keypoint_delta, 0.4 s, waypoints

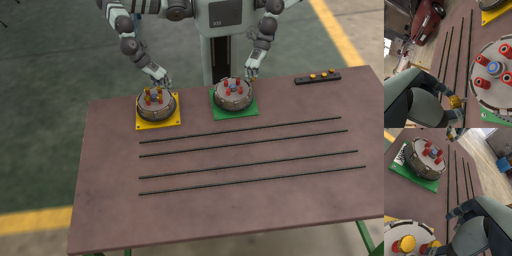R -200 894 949, 0 100 1, 91 0 -41, 35, tips 12 6 105, 12 72 106, 5 36 62, -9 34 55. L 159 897 958, 7 98 -17, 63 9 77, 10, tips 13 -23 104, 14 -53 105, 6 -38 53, -8 -35 47. Base. Camera 1052, -7 78 63, 100 9 0

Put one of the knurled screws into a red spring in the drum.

R500501500495499502503499498t500500500i500500500m500500499r500500499 L415517523556470440565473458t502484495i502515495m500500500r500500501 B500500500
